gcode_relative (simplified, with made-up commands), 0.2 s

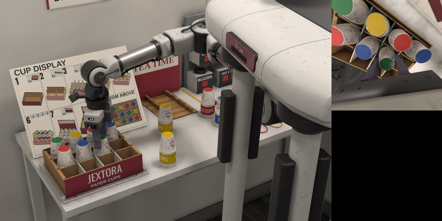R 520 428 103, 0 0 -100, 88 -47 0, 43. Base. Camera -751 534 869, 86 -21 -47, -25 -97 -1

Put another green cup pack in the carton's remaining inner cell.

G91 G1 X-0.4 Y-0.5 Z-1.5 A0.0 B0.0 C0.0 S53.6
